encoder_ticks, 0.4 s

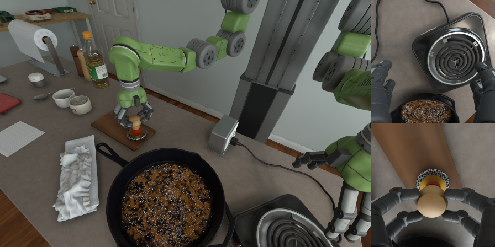R joints 18 2 70 35 130 134 -45, 537 -347 80, 2 -1 -100, -92 39 -2, 33, tips 20 -25 129, 18 24 129, -18 21 129, -18 -24 130. L joints 2 11 80 25 111 159 -44, 566 218 190, 0 0 -100, 89 46 0, 126, tips 18 74 147, 18 -74 147, -18 -74 147, -18 74 147. Torso joints 787. Base. Camera 872 49 523, -66 -36 -67, -52 85 6
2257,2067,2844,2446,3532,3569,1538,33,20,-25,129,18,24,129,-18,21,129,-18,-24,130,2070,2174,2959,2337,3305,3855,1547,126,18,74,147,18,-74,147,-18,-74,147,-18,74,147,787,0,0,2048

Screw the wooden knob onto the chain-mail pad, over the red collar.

2260,2100,2722,2548,3496,3618,2072,18,19,-7,121,18,-4,113,-18,-5,113,-18,5,112,2067,2182,2956,2331,3303,3856,1549,126,18,74,147,18,-74,147,-18,-74,147,-18,74,147,785,0,0,2048
